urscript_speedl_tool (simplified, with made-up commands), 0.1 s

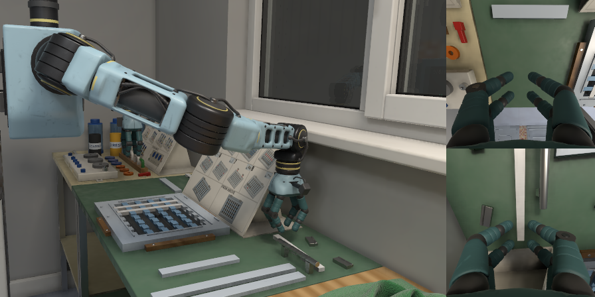R 163 370 1001, 0 100 0, -92 0 -39, 22, tips 19 -19 131, 19 19 131, -19 19 131, -19 -19 131. L -317 286 1471, 0 100 0, 44 0 -90, 22, tips 19 19 131, 19 -19 131, -19 -19 131, -19 19 131. Base. Camera 421, 0 18 98, 100 -3 0

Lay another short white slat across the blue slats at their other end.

right: speedl(in_tool([0.000, 0.001, 0.084, 0.00, 0.00, 0.00]), a=5)
right: rq_move(204)
right: set_thumb([0.000, 0.000, 0.000])
right: set_index([0.000, 0.000, 0.000])
right: set_middle([0.000, 0.000, 0.000])
right: set_ring([0.000, 0.000, 0.000])
left: speedl(in_tool([0.000, 0.000, 0.000, 0.00, 0.00, 0.00]), a=5)
left: rq_move(205)
left: set_thumb([0.000, 0.000, 0.000])
left: set_index([0.000, 0.000, 0.000])
left: set_middle([0.000, 0.000, 0.000])
left: set_ring([0.000, 0.000, 0.000])
set_base([0.000, 0.000, 0.00])
